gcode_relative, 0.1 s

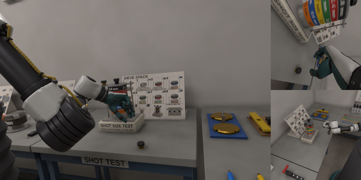R 319 -506 126, -27 -53 -81, 86 -51 4, 43, tips 15 17 124, 23 76 125, 6 76 125, -10 41 66, -21 39 59. Base. Camera -421 -513 367, 98 -5 -17, -7 -99 -11

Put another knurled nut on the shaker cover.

G91 G1 X-10.1 Y-6.9 Z-16.0 A0.3 B0.4 C2.1 S43.6
